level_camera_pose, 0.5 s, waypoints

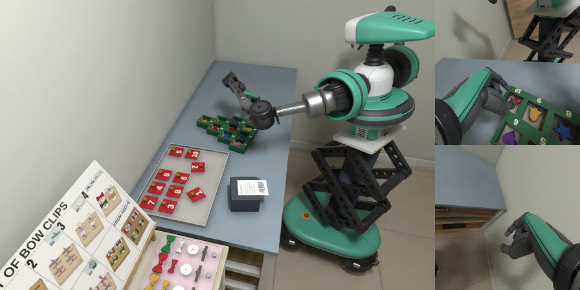R 765 623 1585, 0 100 0, -59 0 80, 10, tips 15 29 124, 15 65 126, 6 44 74, -10 40 66, -22 39 59. L 187 845 1261, 15 95 -29, -92 2 -40, 15, tips 15 -26 125, 15 -68 126, 6 -43 74, -10 -40 66, -22 -39 59. Base. Camera 928, 0 64 77, 100 0 0
R691656646500600500441500580010t500500500i500500500m500500500r500500500l500500500 L547711565515595471408502460015t500500500i500500500m500500500r500500500l500500500 B500500500

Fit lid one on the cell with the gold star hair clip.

R691656646500600499441500580012r500500499l500500499 L547706565516594471408503460015t501500499i499499500r500500498
